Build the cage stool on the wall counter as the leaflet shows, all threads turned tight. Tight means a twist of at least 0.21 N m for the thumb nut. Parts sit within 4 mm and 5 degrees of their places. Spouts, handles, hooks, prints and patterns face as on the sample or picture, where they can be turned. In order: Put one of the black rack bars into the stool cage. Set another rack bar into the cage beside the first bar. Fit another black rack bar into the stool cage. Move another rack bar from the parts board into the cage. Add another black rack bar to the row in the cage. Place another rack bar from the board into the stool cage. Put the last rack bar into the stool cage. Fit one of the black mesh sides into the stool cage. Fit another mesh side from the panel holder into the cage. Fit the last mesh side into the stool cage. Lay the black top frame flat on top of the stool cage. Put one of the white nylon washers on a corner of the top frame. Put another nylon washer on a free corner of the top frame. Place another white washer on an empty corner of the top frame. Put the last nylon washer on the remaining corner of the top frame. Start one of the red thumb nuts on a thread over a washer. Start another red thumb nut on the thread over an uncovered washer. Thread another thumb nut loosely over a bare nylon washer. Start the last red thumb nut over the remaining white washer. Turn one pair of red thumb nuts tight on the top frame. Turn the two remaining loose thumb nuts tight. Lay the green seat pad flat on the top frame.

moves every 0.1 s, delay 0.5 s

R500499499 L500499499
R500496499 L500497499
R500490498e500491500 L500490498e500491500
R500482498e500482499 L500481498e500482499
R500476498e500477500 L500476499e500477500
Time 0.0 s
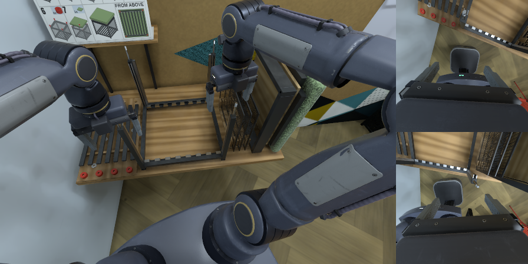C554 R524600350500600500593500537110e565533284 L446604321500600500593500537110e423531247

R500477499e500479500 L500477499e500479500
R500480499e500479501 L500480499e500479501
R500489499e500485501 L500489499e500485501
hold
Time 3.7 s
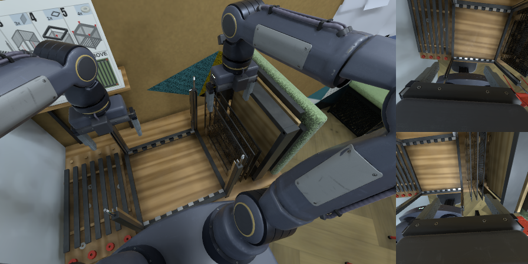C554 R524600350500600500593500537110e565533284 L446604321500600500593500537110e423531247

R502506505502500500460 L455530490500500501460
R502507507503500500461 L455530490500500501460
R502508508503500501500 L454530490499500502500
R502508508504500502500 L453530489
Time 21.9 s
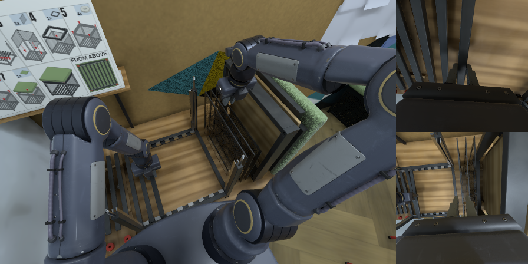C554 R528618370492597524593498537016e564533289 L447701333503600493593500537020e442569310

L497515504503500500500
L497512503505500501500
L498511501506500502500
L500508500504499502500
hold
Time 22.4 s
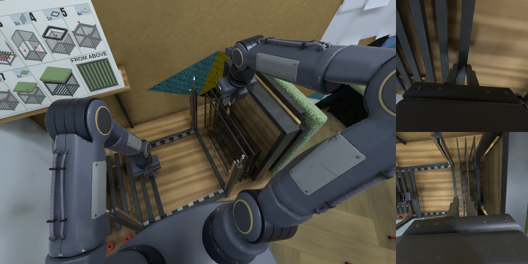C554 R528618370492597524593498537016e564533289 L447704333503600492593501537020e442572311

L499500499500500500500
R499499499
hold
L499500499500500500510
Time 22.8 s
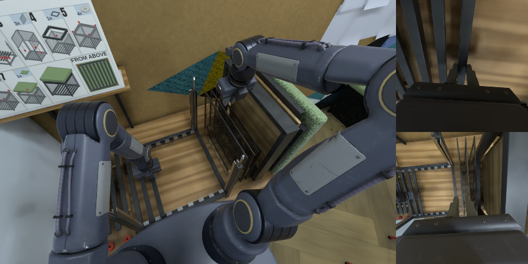C554 R528618370492597524593498537016e564533289 L446710335501600498593500537021e443577313

L499499499
hold
L500498499
L500492499
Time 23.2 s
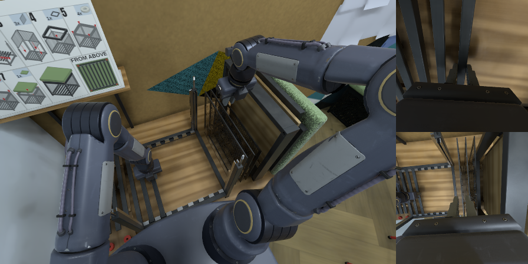C554 R528618370492597524593498537016e564533289 L446711335500600499593500537020e444577314

L500481499
L493470497
L483463494
L469468489
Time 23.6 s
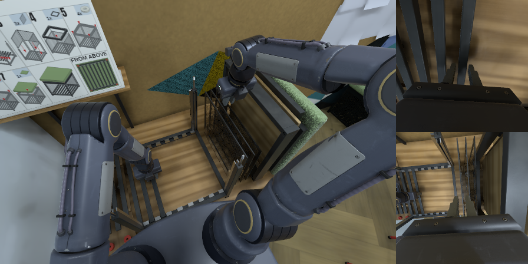C554 R528618370492597524593498537016e564533289 L446711335500600499593500538031e444577314

L457483485
L450495482
L446499482
L446499482
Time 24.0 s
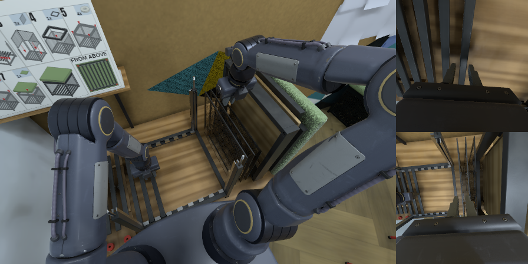C554 R528618370492597524593498537016e564533289 L444702334500600500593500537031e443571310

L448500482
L447500482
L447500483
L448500482
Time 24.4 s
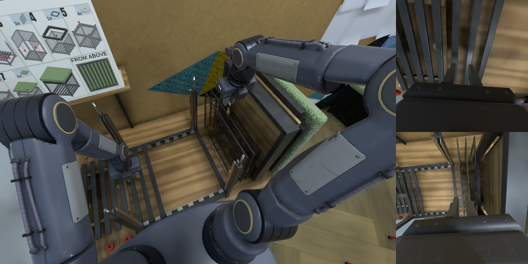C554 R528618370492597524593498537016e564533289 L426695328501600499593500537031e430563303

L448500482501500501500
L450502483
L452506484
L462512487
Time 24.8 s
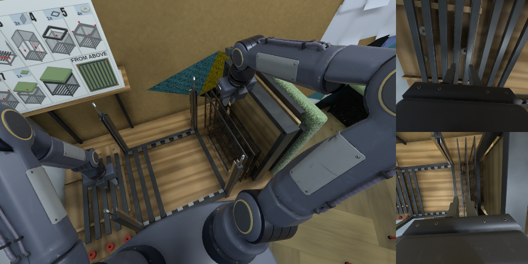C554 R528618370492597524593498537016e564533289 L403695321501600499593500537031e412563297

L478517492
L492516497
L499507499
hold
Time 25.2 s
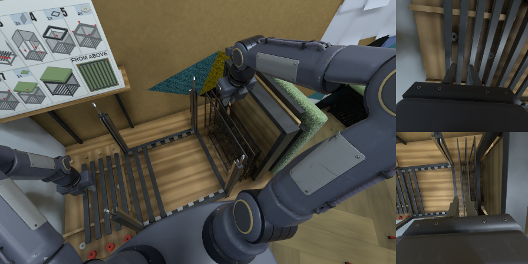C554 R528618370492597524593498537016e565533289 L381696314500600500593500537031e397565288

L500499499
hold
L501505500
L501515500
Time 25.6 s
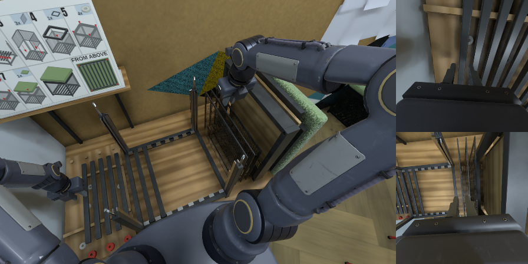C554 R528618370492597524593498537016e565533289 L373703312500600500593500537031e389571285

L501522499
L502523499
L501517500
L501508500
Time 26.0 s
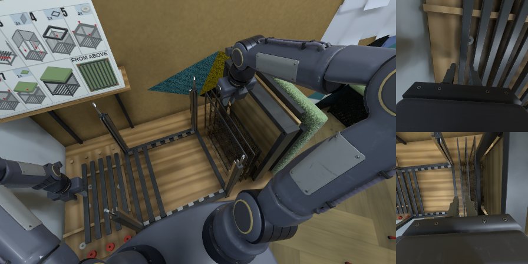C554 R528618370492597524593498537016e565533289 L372703311500600500593500537031e389572285

hold
hold
hold
hold
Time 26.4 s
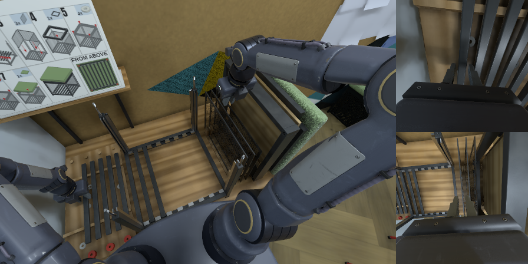C554 R528618370492597524593498537016e565533289 L373712312500600500593500537031e387578288

L500499499500500500479
hold
hold
hold
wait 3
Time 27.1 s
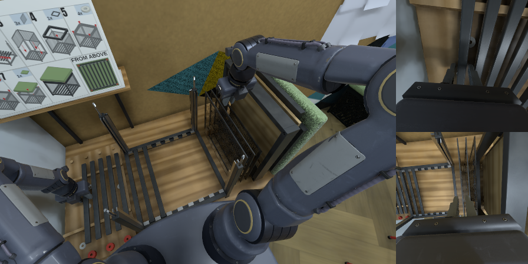C554 R528618370492597524593498537016e565533289 L373713312500600500593500537031e387580289

hold
L500488501
L501477503
L509467507500497500500
L519465510500493500500
L533475514500489500500
L544486517500486500500
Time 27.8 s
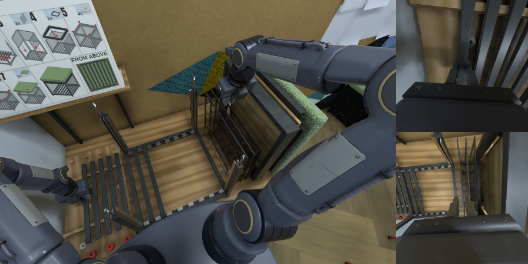C554 R528618370492597524593498537016e565533289 L373713312500600500593500537020e387580289

L548495517500485500500
L549496516500486500500
L550496513500487499500
L550497510500488499500
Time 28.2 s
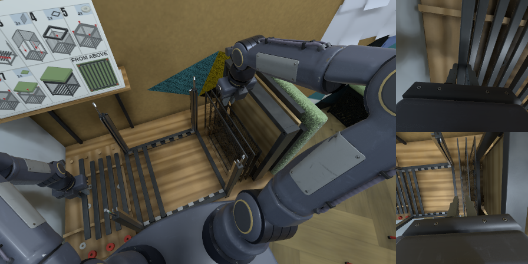C554 R528618370492597524593498537016e565533289 L376701314500600500591500542020e392570288

L550497506500491500500
L552498503500495500500
L552499500
L551500499499502499500
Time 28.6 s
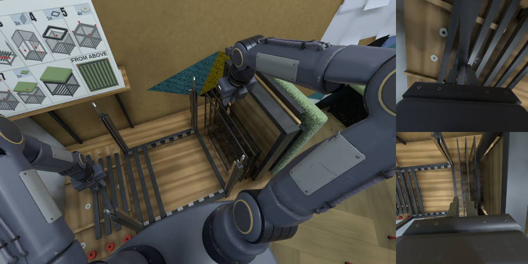C554 R528618370492597524593498537016e565533289 L396697322500600500580500560020e408565297

L550502503499507499500
L550504509498512498500
L544505515498515498500
L538505519497517498500
